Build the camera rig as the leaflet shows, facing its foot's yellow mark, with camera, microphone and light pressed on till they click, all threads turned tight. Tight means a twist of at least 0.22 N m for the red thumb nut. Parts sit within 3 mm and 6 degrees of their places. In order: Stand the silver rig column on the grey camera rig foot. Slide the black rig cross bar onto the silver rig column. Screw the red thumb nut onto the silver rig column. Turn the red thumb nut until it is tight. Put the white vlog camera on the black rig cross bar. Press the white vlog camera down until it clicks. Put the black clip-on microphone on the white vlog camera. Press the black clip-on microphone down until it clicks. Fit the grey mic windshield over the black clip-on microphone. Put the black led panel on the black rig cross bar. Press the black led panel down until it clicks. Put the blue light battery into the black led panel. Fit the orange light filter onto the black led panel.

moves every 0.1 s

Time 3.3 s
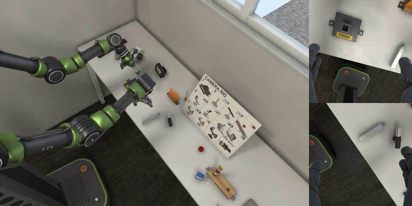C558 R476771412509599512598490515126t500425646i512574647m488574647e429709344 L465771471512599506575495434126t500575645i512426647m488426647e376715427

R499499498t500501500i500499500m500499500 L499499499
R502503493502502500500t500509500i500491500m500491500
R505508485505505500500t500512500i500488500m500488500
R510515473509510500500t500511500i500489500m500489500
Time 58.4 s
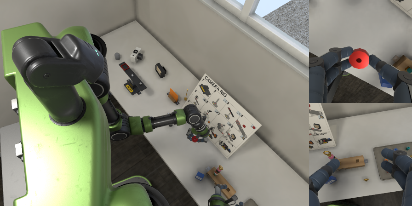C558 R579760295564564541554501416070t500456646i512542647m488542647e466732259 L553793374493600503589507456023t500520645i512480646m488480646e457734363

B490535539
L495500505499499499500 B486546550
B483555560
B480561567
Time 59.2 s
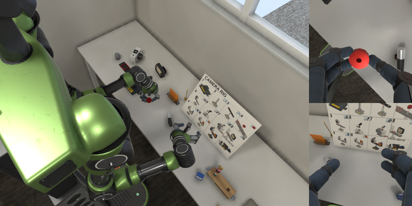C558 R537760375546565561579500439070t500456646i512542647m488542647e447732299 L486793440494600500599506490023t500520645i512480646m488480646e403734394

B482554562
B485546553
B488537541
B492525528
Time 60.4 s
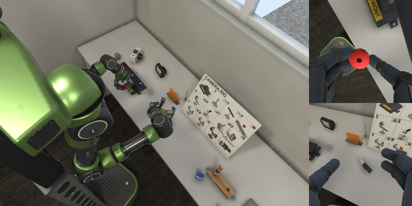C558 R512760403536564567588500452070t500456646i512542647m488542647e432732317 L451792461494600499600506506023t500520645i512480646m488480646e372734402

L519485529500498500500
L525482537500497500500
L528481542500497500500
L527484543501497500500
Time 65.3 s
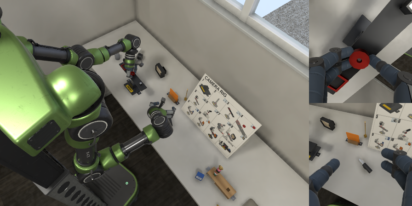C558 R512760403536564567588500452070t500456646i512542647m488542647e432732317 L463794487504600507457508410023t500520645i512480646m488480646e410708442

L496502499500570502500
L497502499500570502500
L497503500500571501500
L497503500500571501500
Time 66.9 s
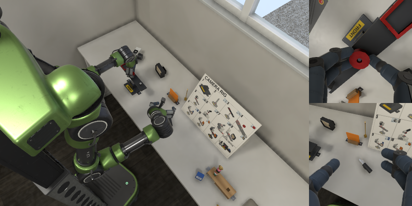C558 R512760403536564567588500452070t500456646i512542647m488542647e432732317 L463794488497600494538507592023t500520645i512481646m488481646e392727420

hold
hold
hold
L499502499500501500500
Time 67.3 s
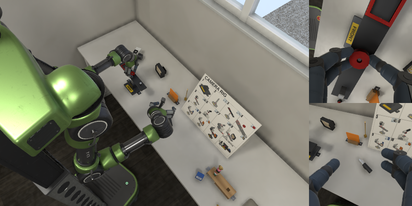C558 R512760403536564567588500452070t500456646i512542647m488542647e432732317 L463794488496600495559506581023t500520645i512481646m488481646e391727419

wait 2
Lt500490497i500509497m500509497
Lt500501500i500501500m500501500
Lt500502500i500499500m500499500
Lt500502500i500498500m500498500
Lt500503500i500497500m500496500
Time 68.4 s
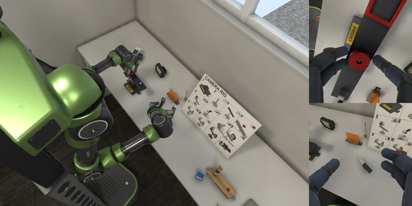C558 R512760403536564567588500452070t500456646i512542647m488542647e432732317 L463795488496600495559506580041t500529645i512471646m488472646e391727419

hold
L499499499500489500500t500502500i500499500m500498500
L499499499499468500500
L499498499499448500500
L499497499500435500500
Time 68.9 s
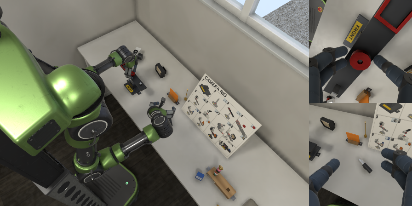C558 R512760403536564567588500452070t500456646i512542647m488542647e432732317 L463795488497600493536508593043t500531645i512471646m488470646e392727420

L499496500501431501500
L498496500501430501500
L498496500501429501500
L498497500501429500500
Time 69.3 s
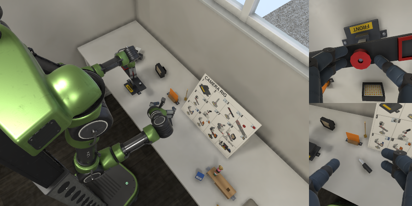C558 R512760403536564567588500452070t500456646i512542647m488542647e432732317 L462794487503600493462508592044t500532645i512471646m488470646e400723423

L498497499501429500500
L498498498500430501500
L498498498500430501500
L498498499500430501500
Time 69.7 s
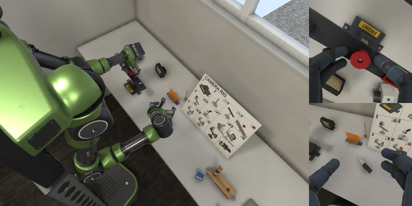C558 R512760403536564567588500452070t500456646i512542647m488542647e431732317 L462794487507600497408507538044t500532645i512471646m488470646e409716430

L498499499500430501500
L498499499500430501500
L499499498500430500500
L499498498500430500500
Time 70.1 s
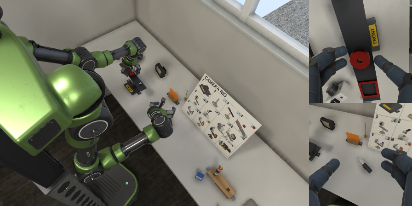C558 R512760403536564567588500452070t500456646i512542647m488542647e431732317 L463794487507600503408507463044t500532645i512471646m488470646e413708438

L499498498499430500500
L499499499499430500500
L499499499499430500500
L499499499499429500500
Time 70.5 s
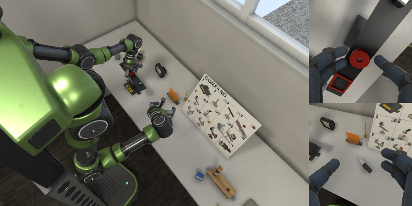C558 R512760403536564567588500452070t500456646i512542647m488542647e431732317 L463794487503600507460507409044t500532645i512471646m488470646e410709442

L499499498499429500500
L500499498500429499500
L500499498500430499500
L500499499500430499500
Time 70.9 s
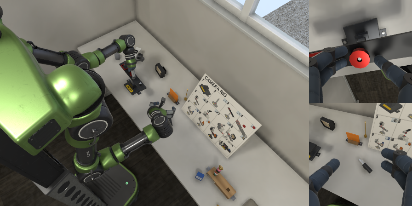C558 R512760403536564567588500452070t500456646i512542647m488542647e431732317 L463794487497600507537508407044t500532645i512471646m488470646e401716437

L500499499499430499500
L500499500499430499500
L500500500500430500500
L500500500500430500500
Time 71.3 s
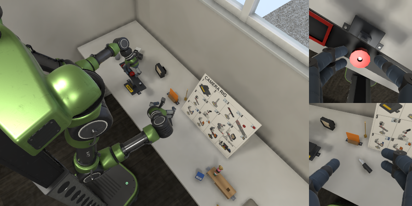C558 R512760403536564567588500452070t500456646i512542647m488542647e431732317 L463794487493600503591507460044t500532645i512471646m488470646e394723429

L500501500501430500500
L500501500501430499500
L500501500501442498500
L501500499501462498500
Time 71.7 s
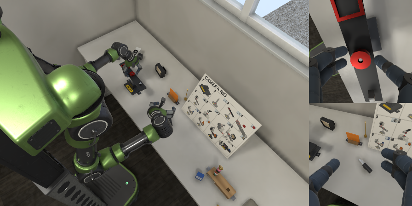C558 R512760403536564567588500452070t500456646i512542647m488542647e432732317 L463794488493600498594508534044t500532645i512471646m488470646e390727422

hold
L500500499
Lt500492500i500507500m500508500
Lt500488500i500511500m500511500
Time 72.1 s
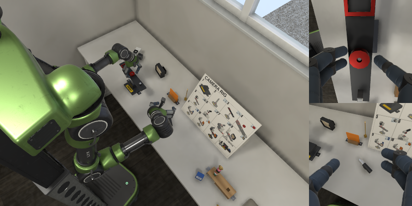C558 R512760403536564567588500452070t500456646i512542647m488542647e432732317 L463794488494600497587506548041t500530645i512472646m488471646e390727421

Lt500488500i500511500m500511500
Lt500497499i500502500m500502500
Lt500492497i500506498m500505498
Lt500484493i500512496m500511496
Lt500481492i500515495m500514495
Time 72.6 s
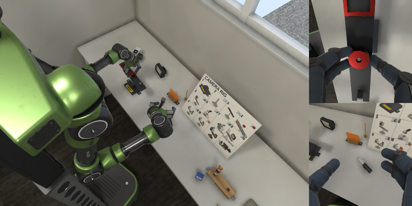C558 R512760403536564567588500452070t500456646i512542647m488542647e432732317 L463795488494600497588506548025t500521645i512479646m488479646e390727421

Lm500514495
L499499499500512500500t500482493i500517495m500516495
L499499498500532500500i500517494
L499499498500552500500
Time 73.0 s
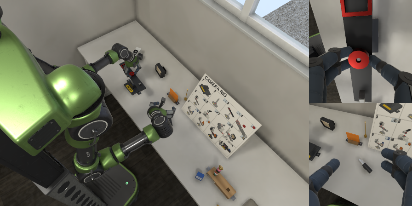C558 R512760403536564567588500452070t500456646i512542647m488542647e431732317 L463795487493600498592507538024t500520644i512479646m488480646e390727421

L499499498500564500500
L499499499500568499500t500484494i500514495m500512496
L499499499499570499500t500483494i500516495m500514496
L499499499499570499500t500482493i500517494m500515495
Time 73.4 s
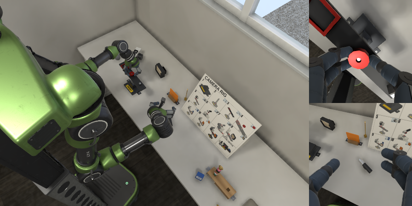C558 R512760403536564567588500452070t500456646i512542647m488542647e432732317 L463795487493600503594507468024t500520644i512479646m488480646e393724428

L499499498499570499500
L499499498500570500500
L499499499500570500500t500484494i500515495m500513495
L499499499500570500500t500482493i500517494m500515495
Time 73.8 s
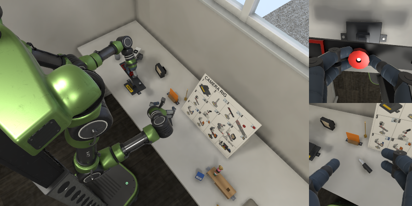C558 R512760403536564567588500452070t500456646i512542647m488542647e431732317 L463795487497600507545508411024t500520644i512479646m488480646e400717436

L499499499499569500500
L498499499499569500500
L498499499499569500500
L498499499499570501500
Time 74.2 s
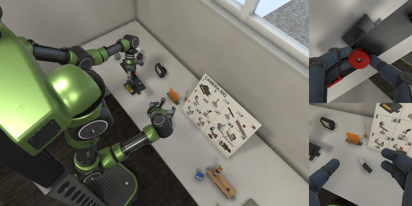C558 R512760403536564567588500452070t500456646i512542647m488542647e431732317 L462795487503600507471508405024t500520644i512479646m488480646e409710441

L498499499500570501500
L498499499500570501500
L499499499500570500500
L499499500500570500500
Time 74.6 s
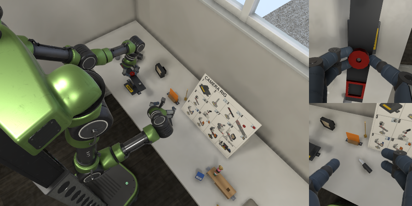C558 R512760403536564567588500452070t500456646i512542647m488542647e431732317 L462795487507600503412507452024t500520644i512479646m488480646e413708440

L499499500500570500500
L499499500501570501500
L499499500501570500500
L500499500501570500500
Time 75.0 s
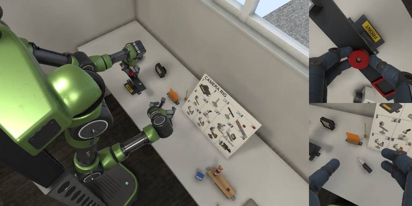C558 R512760403536564567588500452070t500456646i512542647m488542647e431732317 L462795487507600497404507527024t500520644i512479646m488480646e410714432

L500499501501570500500
L500499501501571500500
L500499500501571499500
L500499500501559499500
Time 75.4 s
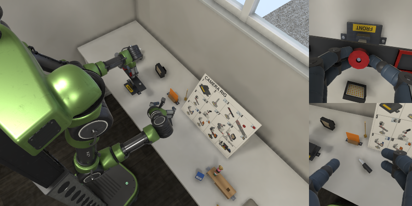C558 R512760403536564567588500452070t500456646i512542647m488542647e431732317 L462795488502600493450507586024t500520644i512479646m488480646e402721425

L500499500502538499500
hold
hold
hold
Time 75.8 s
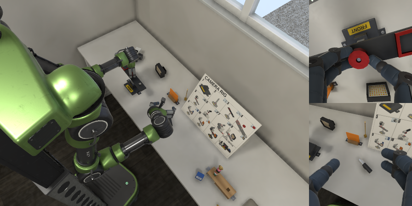C558 R512760403536564567588500452070t500456646i512542647m488542647e431732317 L462795488500600494481506598024t500520644i512479646m488480646e398724422

Lt500485495i500515494m500513495
L500499499500504499500t500489497i500512496m500510497
L500499499499522499500
L500499499499539500500
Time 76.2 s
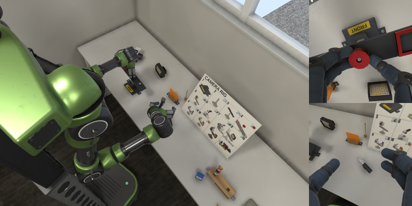C558 R512760403536564567588500452070t500456646i512542647m488542647e431732317 L463795488501600493486507599024t500521645i512479646m488480646e397725421

L500499500500538500500m500509497
L499499500t500485495i500513495m500511496
L499499500501510499500t500483494i500515494m500513495
Lt500488496i500512496m500509497
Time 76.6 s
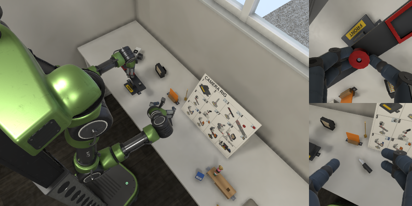C558 R512760403536564567588500452070t500456646i512542647m488542647e431732317 L463795488498600494519507598024t500521645i512480646m488480646e394726420

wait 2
Lt500494498i500506498m500505498
Lt500499500i500501500m500501500
Lt500501500i500499500m500499500
Lt500502500i500497500m500497500
Lt500503500i500496500m500496500
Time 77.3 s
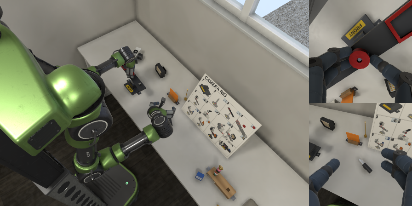C558 R512760403536564567588500452070t500456646i512542647m488542647e431732317 L463795488499600494520506598029t500524645i512477646m488478646e394726420

Lt500505500i500495500m500494500
Lt500505500
Li500497500m500496500
hold
hold
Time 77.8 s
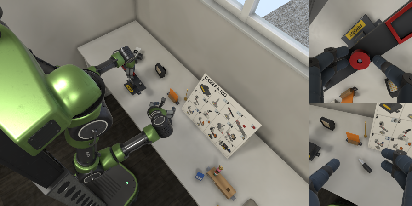C558 R512760403536564567588500452070t500456646i512542647m488542647e432732317 L463795488499600494520506598040t500529645i512472646m488472646e394726420

L499499499500488500500t500502500i500498500m500498500
L499498499500468500500
L498497499500448500500i500498500
L498497499500436500500
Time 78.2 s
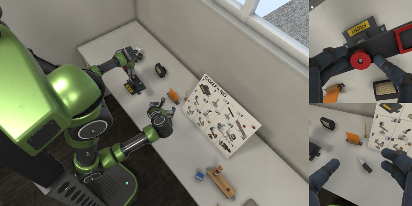C558 R512760403536564567588500452070t500456646i512542647m488542647e432732317 L462794488501600493485507599043t500531645i512471646m488471646e396725421

L498497500500432500500
L498497500500431501500
L498498499500431501500
L499498499500430501500
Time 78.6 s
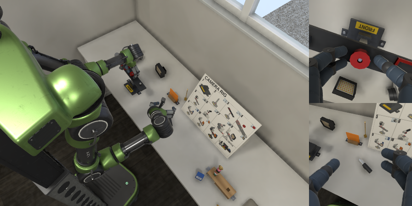C558 R512760403536564567588500452070t500456646i512542647m488542647e432732317 L462794487506600495421508560043t500531645i512470646m488471646e405719427

L498498498500430501500
L498498499500430501500
L498498498500431501500
L498499499500431501500
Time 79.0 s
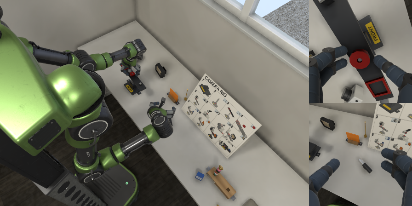C558 R512760403536564567588500452070t500456646i512542647m488542647e431732317 L462794487507600501401507488043t500531645i512470646m488471646e412711435

L499499498500431501500
L499499499500430500500
L499498498500430500500
L499498499499430500500
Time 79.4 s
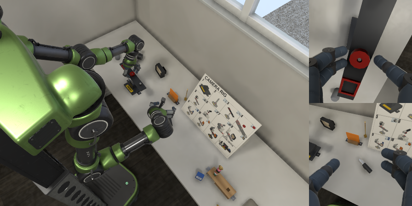C558 R512760403536564567588500452070t500456646i512542647m488542647e431732317 L463794487504600506438507422043t500531645i512470646m488471646e413707441

L499498498499430500500
L499499499499430500500
L499499498499431500500
L500499499500431499500
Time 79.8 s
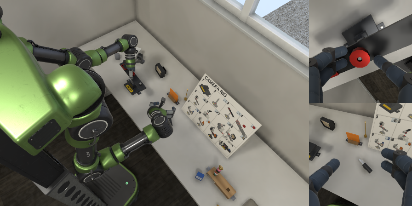C558 R512760403536564567588500452070t500456646i512542647m488542647e431732317 L463794487499600507510507401043t500531645i512470646m488471646e406712440

L500499499500431499500
L500499499500430499500
L500499499500430499500
L500499499500430499500
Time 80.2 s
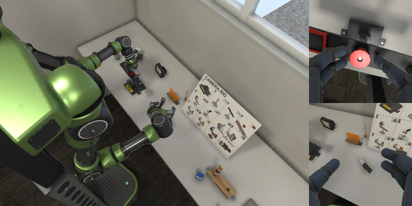C558 R512760403536564567588500452070t500456646i512542647m488542647e431732317 L463794487494600505576508436043t500531645i512470646m488471646e397720433

L500500499500430499500
L500501499500431499500
L500501500500431499500
L500501500500431499500
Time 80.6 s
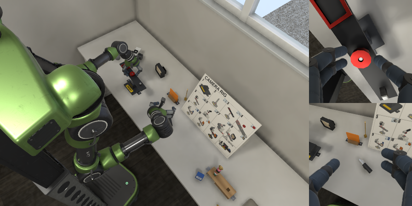C558 R512760403536564567588500452070t500456646i512542647m488542647e431732317 L463794487492600499599508507043t500531645i512470646m488471646e391726425

L500501501500442499500
L501501500501462499500
L501500500501482499500
hold
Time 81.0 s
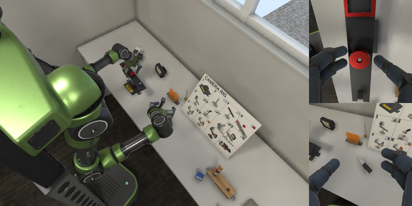C558 R512760403536564567588500452070t500456646i512542647m488542647e432732317 L463795488494600497588507548043t500531645i512470646m488471646e390727421

Lt500492500i500508500m500508500
Lt500489500i500511500m500511500
Lt500489500i500511500m500511500
Lt500498500i500502500m500502500
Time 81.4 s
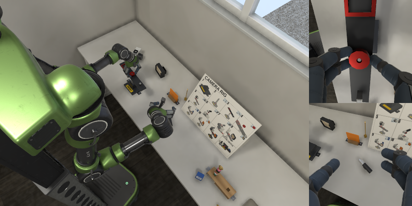C558 R512760403536564567588500452070t500456646i512542647m488542647e432732317 L463795488494600497588506548027t500523645i512478647m488479646e390727421

L499499499t500493497i500505498m500504498
Lt500485494i500511496m500510496
L499499499t500481492i500515495m500514495
hold
L499498499500512500500t500482493i500517494m500515495
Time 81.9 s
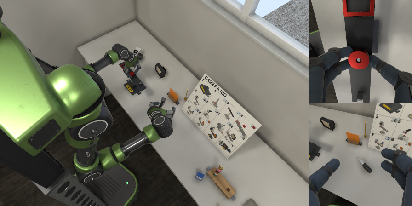C558 R512760403536564567588500452070t500456646i512542647m488542647e432732317 L463795488494600497588507548024t500520644i512479646m488480646e390727421

L499499498500532500500
L499499498500552500500
L499499498500564500500
L500498498500568499500
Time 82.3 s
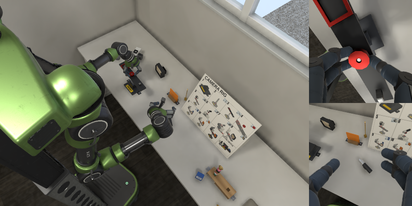C558 R512760403536564567588500452070t500456646i512542647m488542647e431732317 L463795487492600501600508496023t500520644i512479646m488481646e391726424

L500498498500570499500
L499498499499570499500
L499498499499570500500
L499499499499570500500
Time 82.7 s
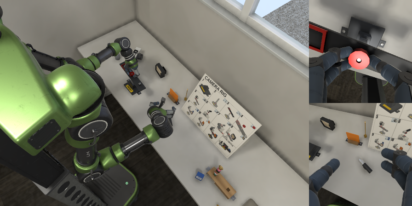C558 R512760403536564567588500452070t500456646i512542647m488542647e431732317 L463795487495600506569507428023t500520644i512479646m488481646e396721432

L499498498499570500500
L499498498499570500500
L498498498499569500500
L498498499499569500500
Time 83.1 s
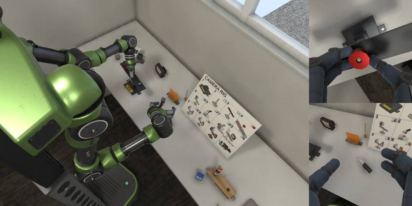C558 R512760403536564567588500452070t500456646i512542647m488542647e431732317 L463795487500600507499507400023t500520644i512479646m488481645e405713440

L498498499499569500500
L498498499499570500500
L498498499500570500500
L498498499500570500500
